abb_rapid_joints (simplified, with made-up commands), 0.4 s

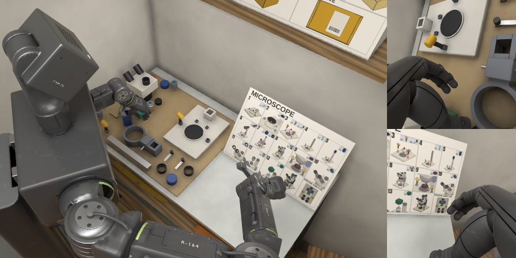R joints 84 39 -115 102 34 -41 102, 549 -92 271, 0 31 -95, 100 -1 0, 55, tips 13 6 104, 20 73 105, 5 73 106, -8 34 55, -18 32 50. L joints -33 20 28 111 30 -64 -24, 267 443 127, -23 20 -95, -97 5 25, 43, tips 13 -12 105, 20 -67 106, 6 -68 105, -9 -34 56, -18 -33 50. Torso joints 928. Base. Camera 149 -554 1278, 21 59 -78, 94 -34 0
T_ROB_R: MoveAbsJ [84.2,39.3,-114.8,102.2,34.1,-40.9,101.8], v10, fine, tool0;
T_ROB_R: g_MoveTo 54.5;
T_ROB_R: Set_thumb [12.9,5.7,104.3];
T_ROB_R: Set_index [19.6,72.8,105.2];
T_ROB_R: Set_middle [4.9,72.9,105.6];
T_ROB_R: Set_ring [-8.0,34.3,55.3];
T_ROB_R: Set_little [-17.6,32.4,50.4];
T_ROB_L: MoveAbsJ [-32.6,20.3,27.6,111.5,29.6,-63.7,-23.6], v10, fine, tool0;
T_ROB_L: g_MoveTo 42.9;
T_ROB_L: Set_thumb [12.6,-11.8,104.6];
T_ROB_L: Set_index [20.0,-66.9,105.5];
T_ROB_L: Set_middle [5.6,-67.6,104.9];
T_ROB_L: Set_ring [-8.6,-33.7,55.5];
T_ROB_L: Set_little [-18.1,-33.1,49.8];
Set_torso [927.8];
Set_base [0.0,0.0,0.0];

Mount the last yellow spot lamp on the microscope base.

T_ROB_R: MoveAbsJ [84.2,39.3,-114.8,102.1,34.2,-40.9,101.8], v10, fine, tool0;
T_ROB_R: g_MoveTo 54.6;
T_ROB_R: Set_thumb [13.0,5.5,104.2];
T_ROB_R: Set_index [19.5,72.6,105.2];
T_ROB_R: Set_middle [4.9,72.8,105.6];
T_ROB_R: Set_little [-17.9,32.9,49.9];
T_ROB_L: MoveAbsJ [-47.8,34.3,26.7,99.7,61.0,-46.6,-67.8], v200, fine, tool0;
T_ROB_L: g_MoveTo 42.6;
T_ROB_L: Set_thumb [12.7,-11.9,104.6];
T_ROB_L: Set_index [20.0,-66.7,105.5];
T_ROB_L: Set_middle [5.4,-67.0,104.9];
T_ROB_L: Set_ring [-8.6,-33.6,55.6];
T_ROB_L: Set_little [-17.9,-33.2,49.1];
Set_base [0.0,-0.1,0.0];
